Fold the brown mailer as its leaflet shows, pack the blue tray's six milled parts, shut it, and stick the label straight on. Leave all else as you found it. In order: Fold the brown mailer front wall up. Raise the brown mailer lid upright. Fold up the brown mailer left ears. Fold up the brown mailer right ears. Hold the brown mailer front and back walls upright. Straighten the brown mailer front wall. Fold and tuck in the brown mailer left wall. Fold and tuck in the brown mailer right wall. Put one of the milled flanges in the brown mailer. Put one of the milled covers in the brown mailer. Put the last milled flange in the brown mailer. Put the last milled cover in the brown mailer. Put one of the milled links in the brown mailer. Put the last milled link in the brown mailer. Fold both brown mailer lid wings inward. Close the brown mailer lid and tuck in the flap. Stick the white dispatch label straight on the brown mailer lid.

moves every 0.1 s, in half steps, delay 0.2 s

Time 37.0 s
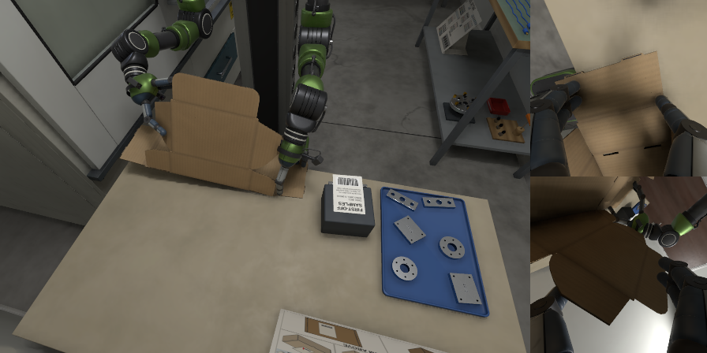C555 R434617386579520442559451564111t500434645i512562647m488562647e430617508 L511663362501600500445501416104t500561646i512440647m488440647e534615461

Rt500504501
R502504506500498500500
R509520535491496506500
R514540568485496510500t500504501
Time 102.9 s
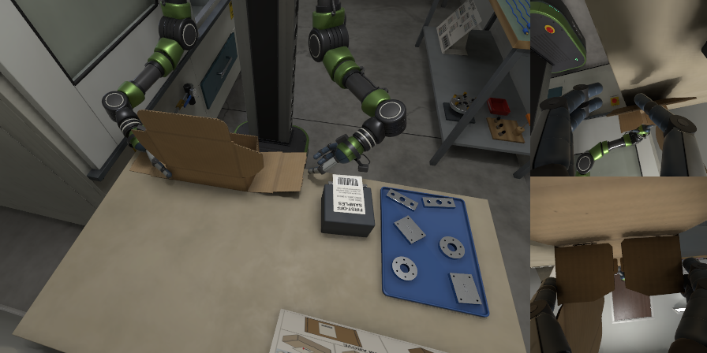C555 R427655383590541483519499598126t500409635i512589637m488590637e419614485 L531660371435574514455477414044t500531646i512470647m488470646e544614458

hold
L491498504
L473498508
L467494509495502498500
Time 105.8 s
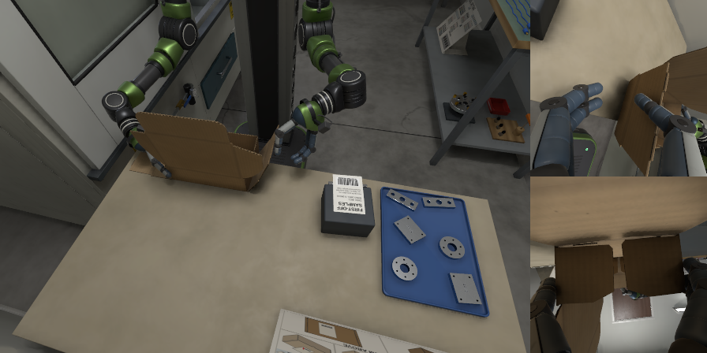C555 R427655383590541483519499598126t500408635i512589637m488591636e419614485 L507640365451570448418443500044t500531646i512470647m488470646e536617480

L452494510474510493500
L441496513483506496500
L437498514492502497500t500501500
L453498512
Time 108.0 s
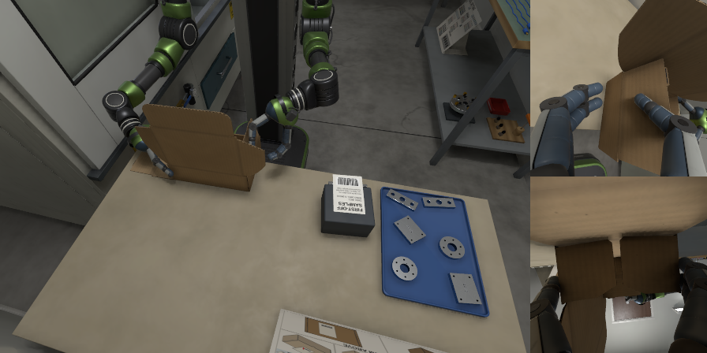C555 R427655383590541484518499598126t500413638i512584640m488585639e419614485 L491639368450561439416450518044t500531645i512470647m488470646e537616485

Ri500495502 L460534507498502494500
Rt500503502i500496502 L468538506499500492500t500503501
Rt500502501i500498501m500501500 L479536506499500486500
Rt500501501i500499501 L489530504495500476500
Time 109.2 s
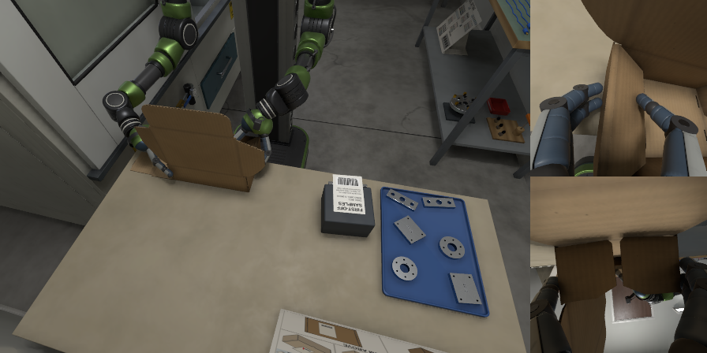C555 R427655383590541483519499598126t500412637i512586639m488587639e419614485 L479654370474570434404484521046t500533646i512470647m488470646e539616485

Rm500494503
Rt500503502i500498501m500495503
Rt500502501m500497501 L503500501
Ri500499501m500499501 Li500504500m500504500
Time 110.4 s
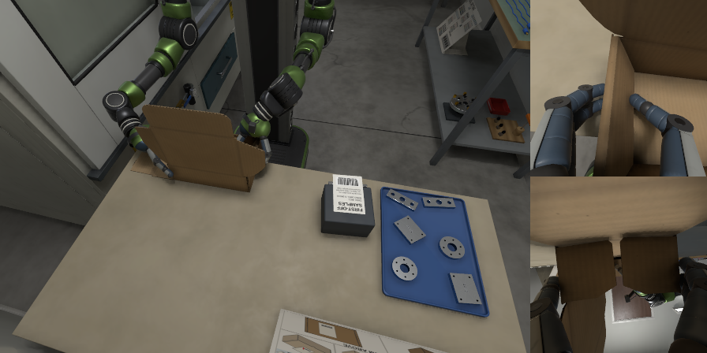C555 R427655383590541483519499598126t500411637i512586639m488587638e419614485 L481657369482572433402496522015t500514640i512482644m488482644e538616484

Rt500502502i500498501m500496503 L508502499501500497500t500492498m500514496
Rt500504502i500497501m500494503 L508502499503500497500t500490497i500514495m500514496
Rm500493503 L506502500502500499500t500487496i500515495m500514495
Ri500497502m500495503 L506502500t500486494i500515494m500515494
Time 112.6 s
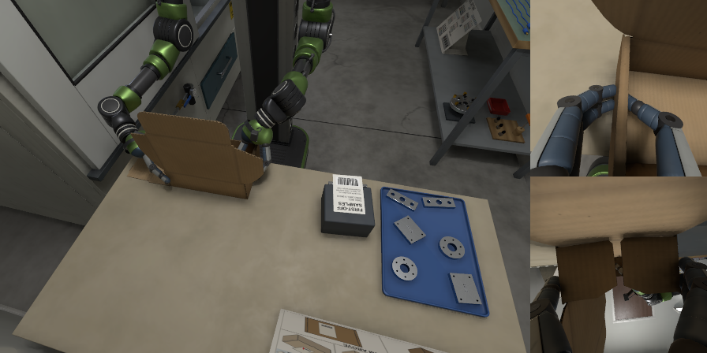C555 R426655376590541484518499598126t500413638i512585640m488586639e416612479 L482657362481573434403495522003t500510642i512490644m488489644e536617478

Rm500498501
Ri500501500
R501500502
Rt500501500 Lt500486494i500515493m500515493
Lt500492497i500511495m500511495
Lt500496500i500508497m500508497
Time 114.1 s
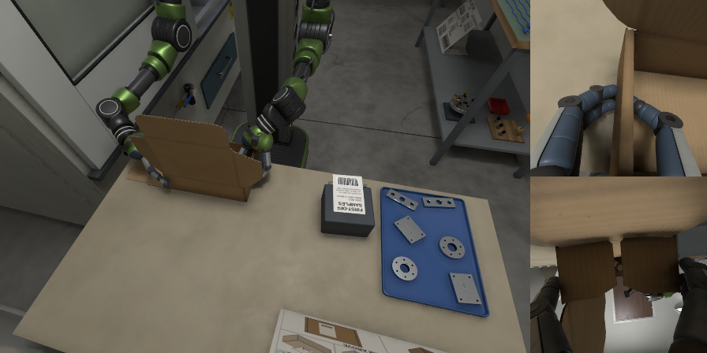C555 R426655375590541483519499598126t500412637i512586640m488586639e415611477 L482660360481570431403495522006t500513644i512491645m488490644e536617477

L501510502
hold
hold
L501512502494500502500t500497499i500502500
L501514502492500501500
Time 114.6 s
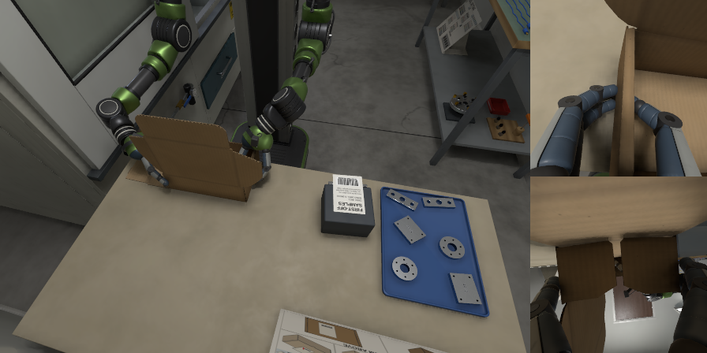C555 R426655375590541483519499598126t500412637i512586640m488586639e415611477 L482661360481571432403495522006t500514645i512491645m488490645e536617476

L499516503490500502500
L499518503490500502500
Lt500495499m500501501
Lt500495498m500501500
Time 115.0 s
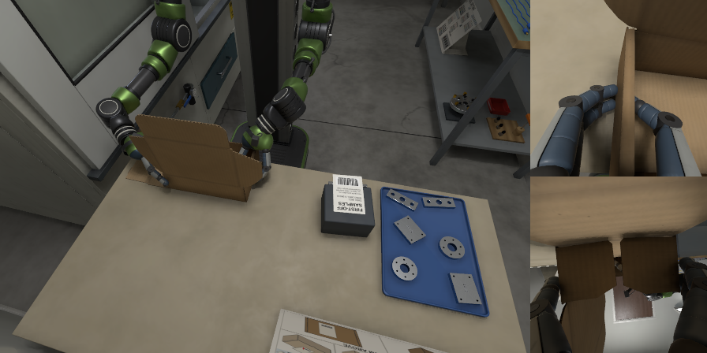C555 R426655375590541483519499598126t500412637i512586640m488586639e415611477 L482660360480569431403495522006t500514645i512491645m488490645e536617476

Lm500502500
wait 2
Rm500499500 L499514503493500498500t500489495i500507497m500507497
Rt500501500m500500501 L498510501499500496500t500480490i500514494m500514494
Rt500498499i500502499m500502499 L498506501502500493500t500475486i500519491m500519491
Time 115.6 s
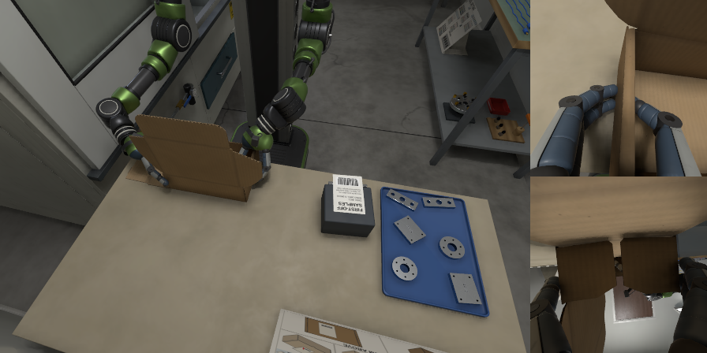C555 R426655375590541483519499598126t500412637i512586640m488586639e415611477 L482661360481570431403495522005t500513644i512491645m488490645e536617476

R496498501t500496498i500503498m500503498 L498502501502500493500t500475486
R479500506497500510500t500495497i500505497m500504497 L499500503500500496500
R461502511495500519500t500492494i500511492m500508494
R448502516492498524500t500489492i500513491m500512492
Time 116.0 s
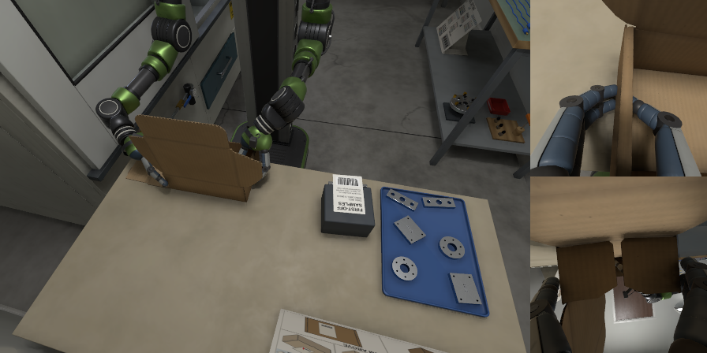C555 R424655375589542483519500598126t500409635i512589638m488590637e415611477 L482661360483573434403498523003t500512643i512492645m488491645e535617475

R448502516492498524500t500492494
R461502511494498517500
hold
Rt500499499
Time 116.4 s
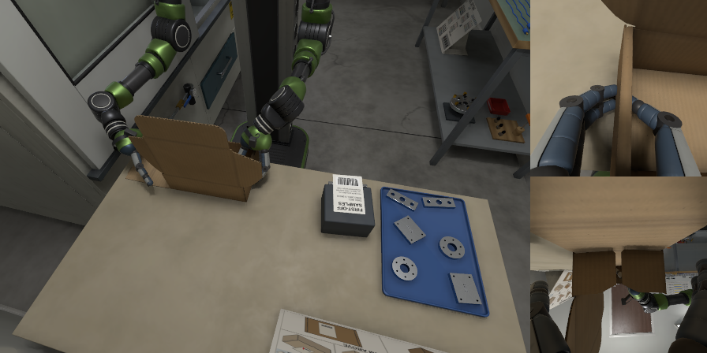C555 R416656377583554482517506598126t500399628i512601630m488601630e414612479 L481661360483572433403498523003t500512643i512492645m488491645e535617475

hold
hold
R500494526497494508500t500506504i500495503m500495503
R499490548493486516500
R504488559488482524500t500506504i500495503m500495503
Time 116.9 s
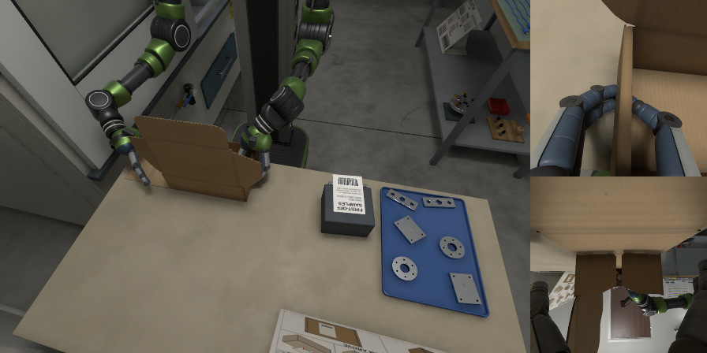C555 R415656377582555482517507598126t500400629i512601630m488601630e414612479 L481661360483572433403498523003t500512643i512492645m488491645e535617475

R508488553482484531500t500505503i500495502m500495502
R512488541477488535500t500505503i500495502m500495502
R514488529473490536500t500505504i500495503m500495503
R514484518473494534500t500504503i500495504m500495504
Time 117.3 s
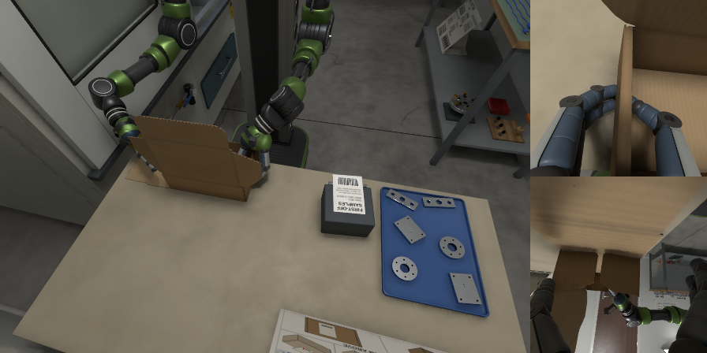C555 R415654387574566484506517598126t500407634i512593634m488593634e418614486 L481661360483572433403498523003t500512643i512492645m488491645e535617475

R513480512471496535500t500503503
R514474507471500535500t500504503i500495503m500495503
R513470506469500536500t500505504i500495504m500495504
R512464504468500534500t500506503i500495503m500495503
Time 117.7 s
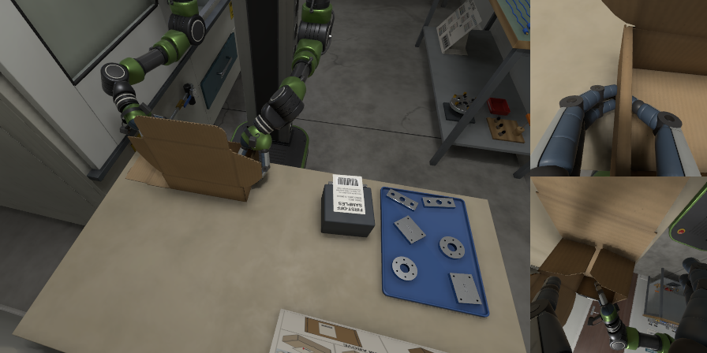C555 R417652390558578475496534594126t500412638i512588638m488588638e424616496 L481661360483572433403498523003t500512643i512492645m488491645e535617475

R512460502468500534500t500506504i500496503m500496503
R513454501470502533500t500505503i500495503m500495503
R517448500471502535500t500504503i500496503m500496503
R523442498471500535500t500505503i500495503m500495503
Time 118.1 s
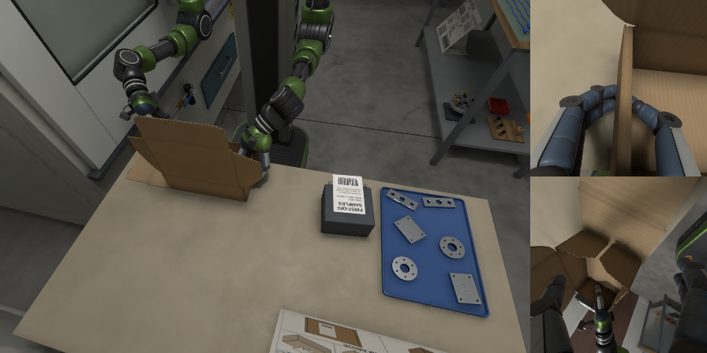C555 R419644389537582457486551585126t500420643i512582642m488582642e430617507 L481661360483572433403498523003t500512643i512492645m488491645e535617475

R530440495475498534500t500506502i500495503m500495503
R539446489479494530500t500507501i500495503m500494503
R547454482484492526500i500495502m500495502
R552468475493492520500t500505500i500494501m500495501
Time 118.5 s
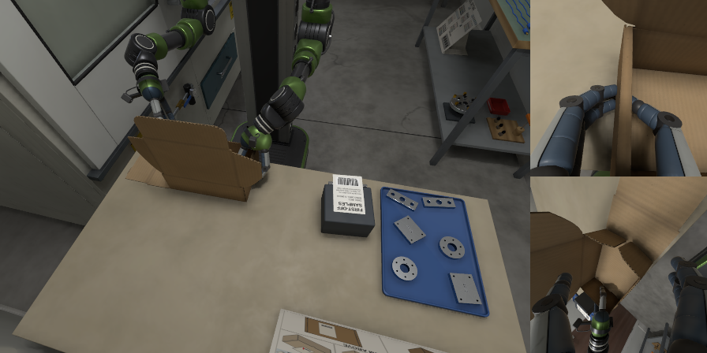C555 R424634388520581445473559576126t500427645i512576645m488576645e432616513 L481661360483572433403498523003t500512643i512492645m488491645e535617475

R557478469499492513500t500505500m500494500
R560488466506492509500t500505500i500495500m500495500
R560496466509492505500t500505500i500495500m500495500
R560500466510492503500t500505500i500495500m500495500
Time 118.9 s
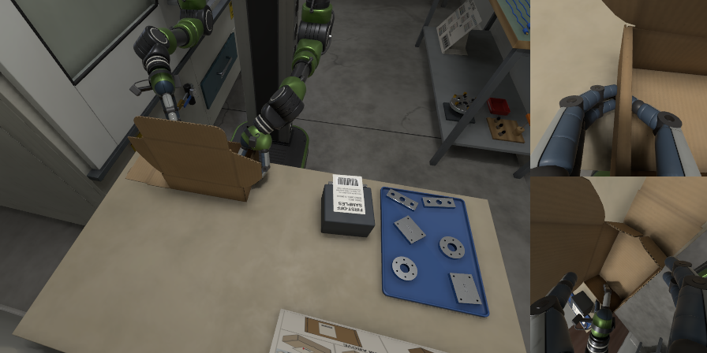C555 R432630383515581443464558573120t500433646i512570647m488569647e430616511 L481661360483572433403498523003t500512643i512492645m488491645e535617475

R560500466510494503500t500505500i500495500m500495500
R561498465508494503500t500505500i500495500m500495500
R561498465508496503500t500505500i500495500m500495500
R559498464507496502500t500505500i500495500m500495500
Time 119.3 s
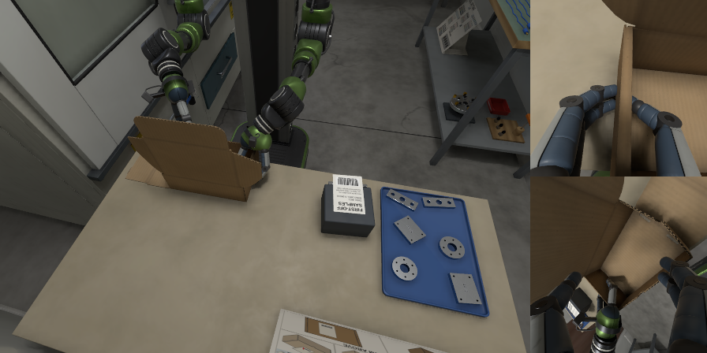C555 R444630376515585450459552575105t500440646i512563647m488562647e429616500 L481661360483572433403498523003t500512643i512492645m488491645e535617475

R559498464507496502500t500505500i500495500m500495500
R558498462t500505500i500495500m500495500
R557498460503496501500t500505500i500495500m500495500
R554500457t500505500i500495500m500495500
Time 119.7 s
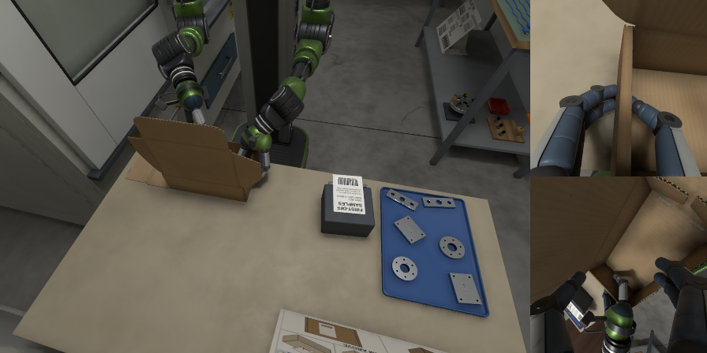C555 R454630369515587454457548576093t500446646i512557647m488556647e431615490 L482661360483572433403498523003t500512643i512492645m488491645e535617475

R551502456t500505500i500495500m500495500
R551508456500498500500t500505500i500495500m500495500
R550514459t500505500i500495500m500495500
R551520461500498500500t500505500i500495500m500495500
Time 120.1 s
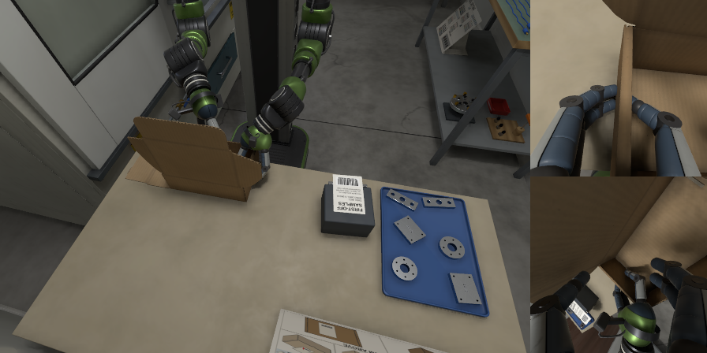C555 R464631360515588455455547576082t500452646i512551647m488550646e433613481 L482661360483572433403498523003t500512643i512492645m488491645e535617475

R551526465500498500500t500505500i500495500m500495500 Lt500477487i500519490
R549534472t500505500i500495500m500495500
R543538479498498501500t500505500i500495500m500495500
R530528488t500505500i500495500m500495500
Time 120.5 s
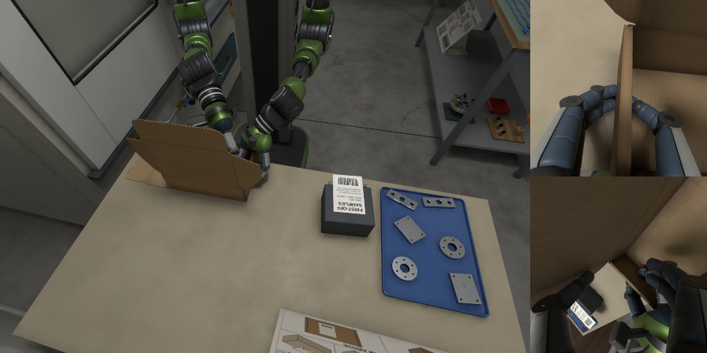C555 R473636353515588455454546576070t500458646i512545647m488544646e437611474 L482661360483572433403498523003t500512643i512492645m488491645e535617475

Rt500505500i500495500m500495500
Rt500505500i500495500m500495500
Rt500505500i500495500m500495500
Rt500505500i500495500m500495500
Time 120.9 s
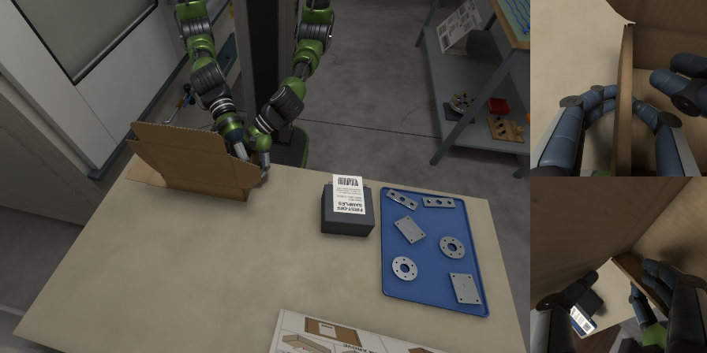C555 R477639352515588455454547575058t500464646i512539647m488539646e438610473 L482661360483572433403498523003t500512643i512492645m488491645e535617475

Rt500505500i500495500m500495500
Rt500505500i500495500m500495500
Rt500505500i500495500m500495500
Rt500505500i500495500m500495500
Rt500505500i500495500m500495500
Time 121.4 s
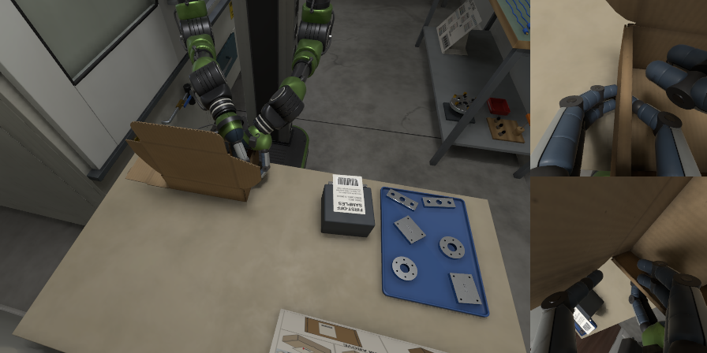C555 R477639352515588455454547575045t500471646i512533647m488532647e438610473 L482661360483572433403498523003t500512643i512492644m488491645e535617475

Rt500505500i500495500m500495500
Rt500505500i500495500m500495500
Rt500505500i500495500m500495500
Rt500505500i500495500m500495500
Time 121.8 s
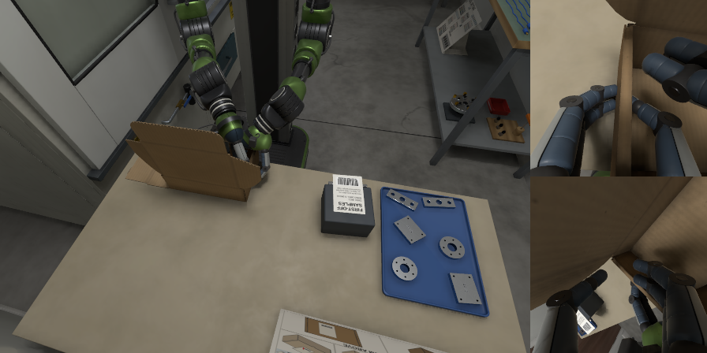C555 R477639352515588455454547575034t500476646i512528647m488527647e438610473 L482661360483572433403498523003t500512643i512492644m488491645e535617475

Rt500505500i500495500m500495500
Rt500505500i500495500m500495500
Rt500505500i500495500m500495500
Rt500505500i500495500m500495500
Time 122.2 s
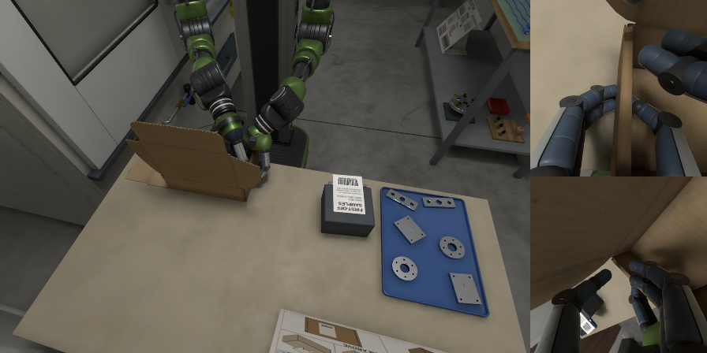C555 R477639352515588455454547575021t500483646i512521647m488521647e438610473 L482661360483572433403498523003t500512643i512492644m488491645e535617475

Rt500505500i500495500m500495500
Rt500505500i500495500m500495500
Rt500505500i500495500m500495500
Rt500505500i500495500m500495500
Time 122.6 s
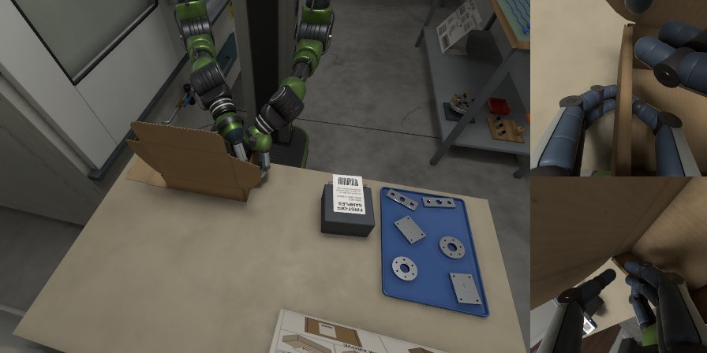C555 R477639352515588455454547575010t500488646i512516647m488516647e438610473 L482661360483572433403498523003t500512643i512492644m488491645e535617475

Ri500495500m500495500
R501502502i500495500m500495500
R503506501i500495500m500495500
R504510500t500503499i500498499m500498499
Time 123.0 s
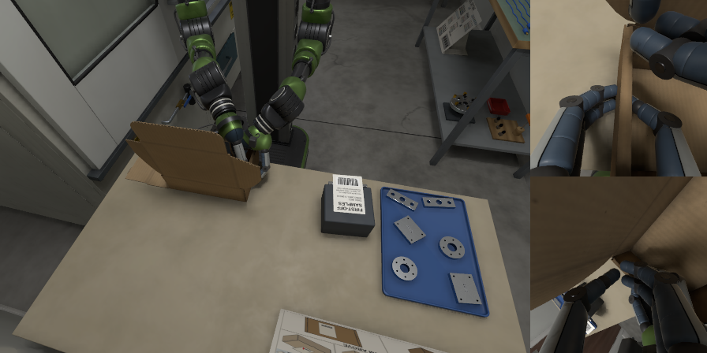C555 R477639352515588455454547575000t500494646i512509647m488509647e438610473 L482661360483572433403498523003t500512643i512492644m488491645e535617475

R504510500t500511494i500492496m500492496
Rt500519489i500486493m500486493
Rt500522486i500482491m500482491
Rt500515491i500488494m500488494
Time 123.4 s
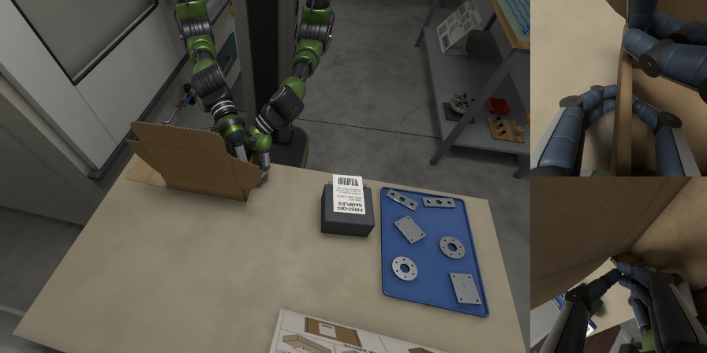C555 R477641351515588455454547575000t500497645i512506646m488506646e438610473 L482661360483572433403498523003t500512643i512492644m488491645e535617475

Rt500507496i500494497m500494497
Rt500500499i500499499m500499499
Rt500497501i500502501m500502501
R498506501
R498514501
R496520501 L501502502499500498500
R497522503 L501502502499500496500
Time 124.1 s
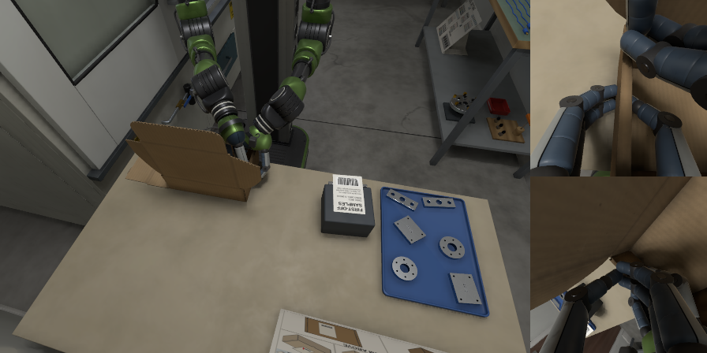C555 R477642351515588455454547575000t500497644i512506646m488506646e438610473 L482661360483572433403498523003t500512643i512492645m488491645e535617475

hold
R497516503
hold
Ri500499499
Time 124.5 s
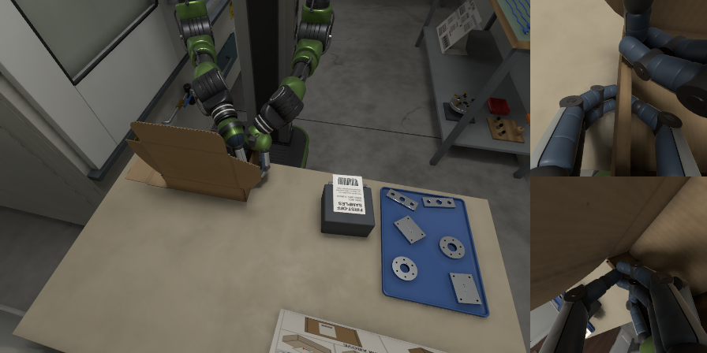C555 R477644351516588454454547575000t500496644i512506646m488502644e438610473 L482661360484572433403499523003t500512644i512492645m488491645e535616475

Rt500501499m500505502 L501500502499498498500
hold
R500512500t500501499i500499500
Rm500506503 Lt500478489i500517492m500516492
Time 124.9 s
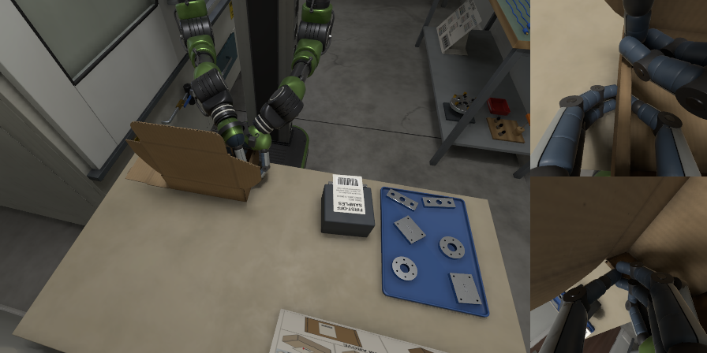C555 R477644352516588454454547575000t500495644i512505645m488501643e438611473 L482661360484573433403499522003t500512644i512492644m488492645e535617475

R500516500t500501500 Lt500484493i500513494m500512494
R500522500t500501500m500506503 Lt500489496i500509496m500508496
R499528503t500501500 Lt500492498i500507498m500505498
R499532503t500500499m500507504 Lt500494498i500505498m500504498
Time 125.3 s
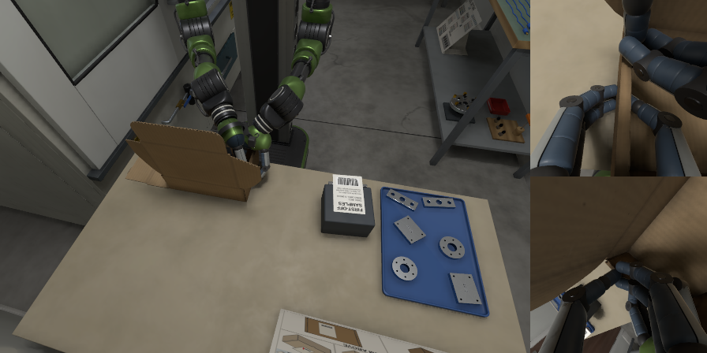C555 R477644351516588454454548575000t500495644i512505646m488501642e438611473 L482661360484573433403499522004t500513644i512492645m488491645e535617475

Rt500504499i500499500m500507504 Lt500495498i500504499m500502499
Rm500507504 Lt500496499i500503499
Rt500506499m500507504 Lm500502499
Rm500506504 Lt500497499i500503499m500501500
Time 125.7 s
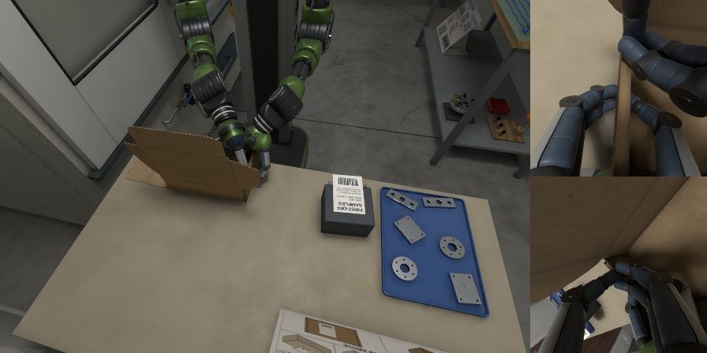C555 R477645351516587454454548575000t500494644i512505646m488499642e438611473 L482661360485572433402500522006t500513645i512491645m488490645e535616475

L499502498i500502499
hold
Rt500506499 Li500503499
Rm500506504
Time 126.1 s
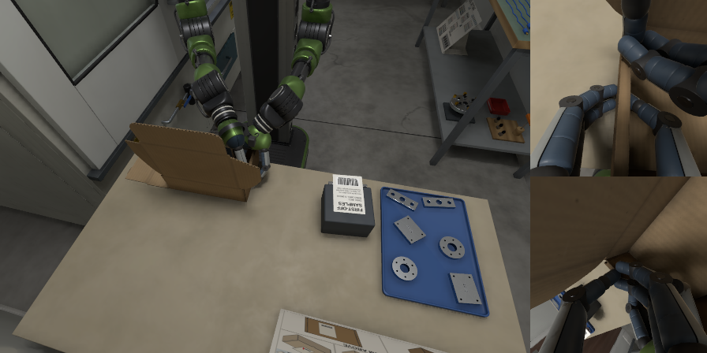C555 R477645351516587453454549574000t500494644i512505646m488500642e438611473 L482661360485572433402500522006t500514645i512490645m488490646e535616475

Rm500504503
R499530503
R497534503
R497540503
hold
R496536501 Lt500498500i500502500m500501500
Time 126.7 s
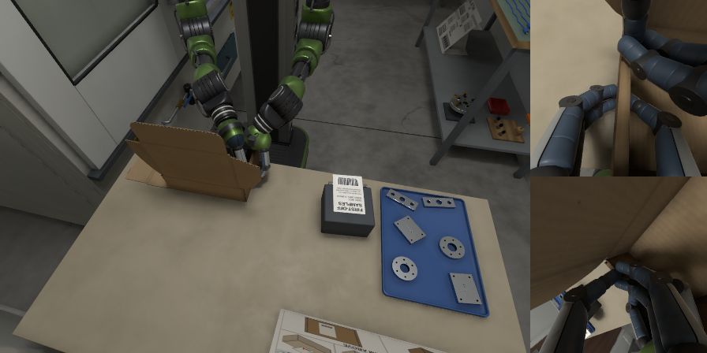C555 R477645351516587453454549574000t500495645i512505646m488500642e438611473 L482661360485572433402500522006t500514645i512490645m488490646e535617475

R498514501
R500484500
R498452501i500499499 Lt500498499
R497424503t500504498 L500500500t500497499i500502499
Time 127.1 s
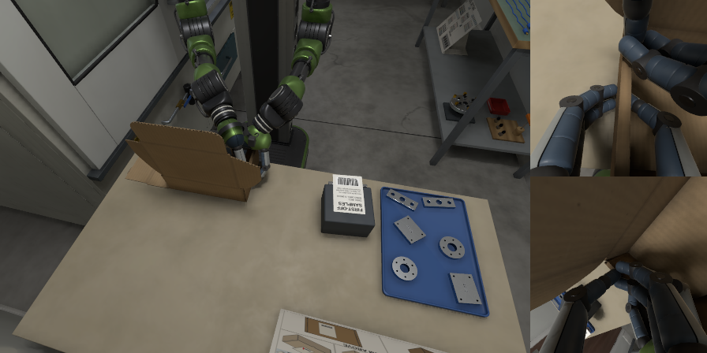C555 R477644351516587454454548575000t500496645i512505646m488501643e438611473 L482661360485573433402500522007t500514646i512490646m488490646e535617475

R496432506
Rt500502499 Lt500496499i500503499
hold
hold
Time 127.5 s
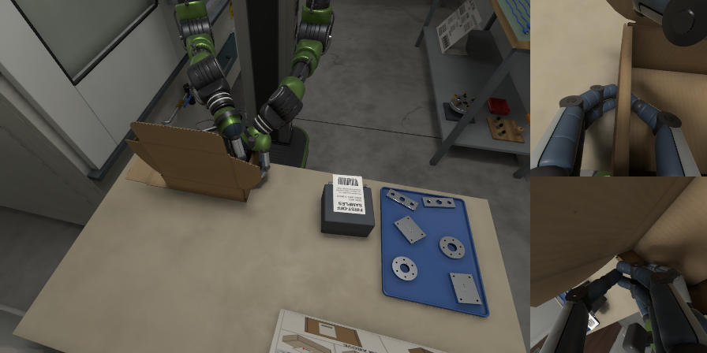C555 R476634352516588455454547575000t500497644i512506646m488504645e438610472 L482661360485573433402500522007t500514645i512490646m488490646e535617475

Lt500497499i500503499
Rt500501500i500499500m500501501 Lt500495498i500504498m500502499
R500498504 L500498504t500488495i500510496m500508497
R502498510 L502498510t500479489i500517492m500515493
R504500522500502500500 L504498522500502500500t500481490i500516493m500514494
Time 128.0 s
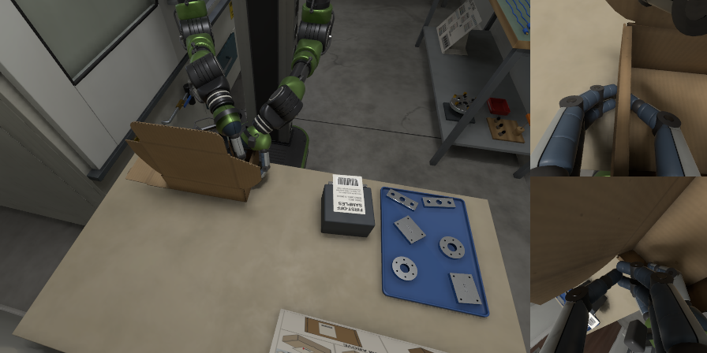C555 R476634352515588455454547575000t500497645i512506646m488505645e438610472 L482661360485573433402500522006t500513645i512490646m488490646e535617475

R508502536 L507498534
R509502544500502500500 L510500541498504501500t500482491
R507500545500502500500 L509502544
R506500532 L506504532
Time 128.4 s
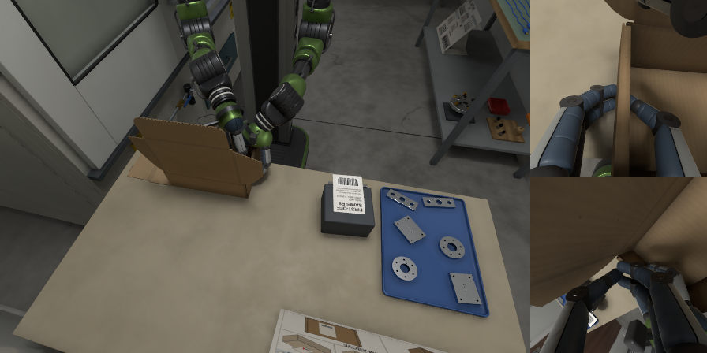C555 R477634356515588455454547576000t500497645i512506646m488505646e438611475 L483661364484573434403500523004t500512645i512491646m488491645e536617478

Lt500481490i500517492m500514493
Lt500478488i500519490m500516492
Lt500476486i500521489m500518491
Lt500475485i500522488m500519490
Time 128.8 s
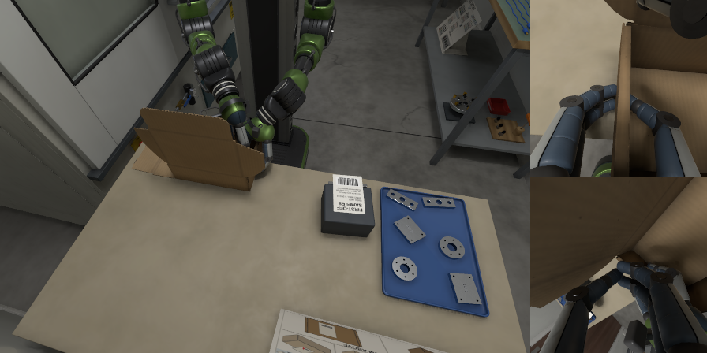C555 R478634361515588454455547576000t500497645i512506646m488505646e437613480 L484661368483572433403500524004t500512644i512491646m488491645e538616483

R499498503 Li500522489
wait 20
Rt500501499
hold
hold
R468490528503498501500 Lt500477488i500520490m500517492
R435480554504496500500t500497500i500502500m500504501 Lt500489495i500510496m500508497
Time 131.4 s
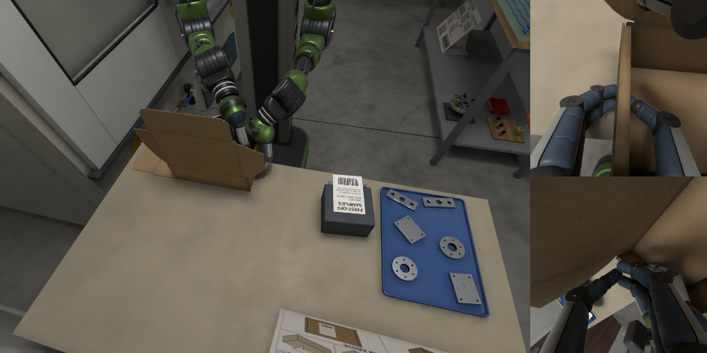C555 R478634360515588455455547576000t500497645i512506646m488505646e437613480 L484661368483573433403500524003t500511644i512491645m488491645e538616483

R412480576500494504500t500485501i500512500m500514501 Lt500501500i500499500m500499500
R408486582492492507500t500477501i500521501m500517501 Lt500502500i500498500m500498500
R403494577487492516500t500477500i500521500m500521500 Lt500502500i500497500m500497500
R398500568483492522500 Lt500503500i500497500m500497500
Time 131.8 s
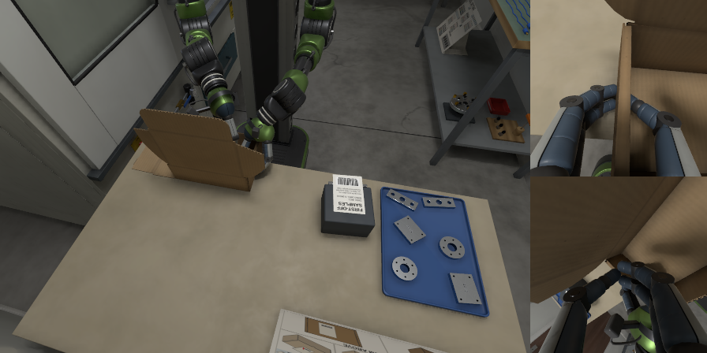C555 R469632368515589456453546576000t500492645i512509646m488509646e434615487 L484661368483573434403500524005t500513645i512490646m488491645e538616483

R395502561481490529500t500493500 Lt500510500i500489500m500489500
R392502558479490534500 Lt500518500i500483501m500483501
R391498556479492539500 Lt500513501i500485501m500485501
R393496557477492539500
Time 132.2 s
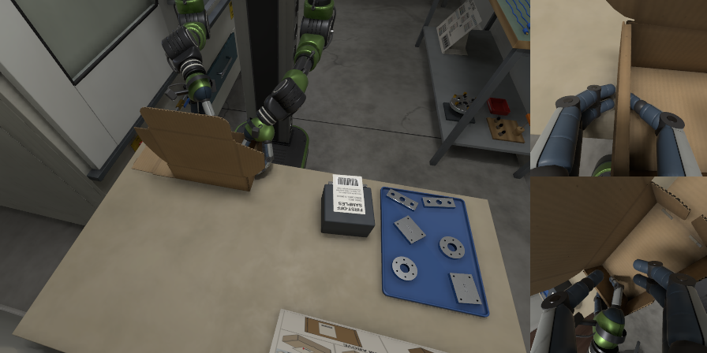C555 R449631382505584447441546567043t500469645i512529646m488529646e429617508 L484661369483573434403499524021t500520645i512483646m488483646e538616483

R394490559476492544500
R398484562475492546500
R401476565472494550500 Lm500499500
R409472564474494549500
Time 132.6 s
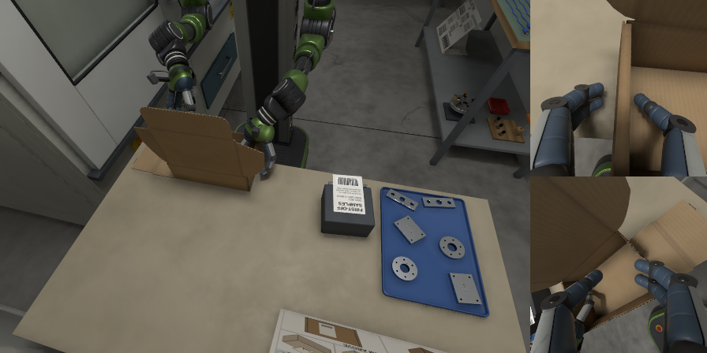C555 R431631391490577437429540559044t500469646i512530646m488530646e430615520 L484661369483573434403499524042t500531646i512471647m488471646e538616483

R438478546482496535500
hold
hold
R500500500499502503500
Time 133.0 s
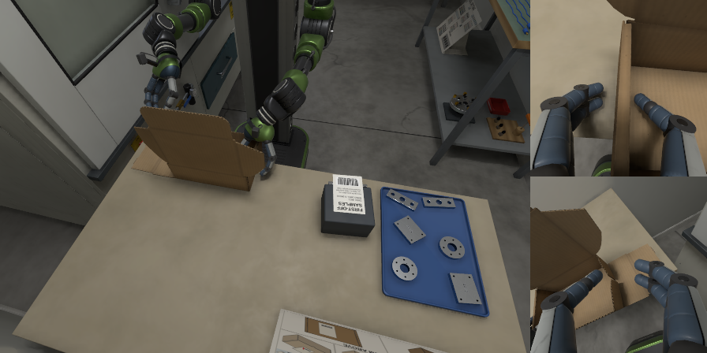C555 R415626402473561425417525550044t500469646i512530646m488530646e437612534 L484661369483573434403499524043t500531646i512471647m488470646e538616483

R500500500
hold
L501494502500500500500
R498500494 L503460512505500502500
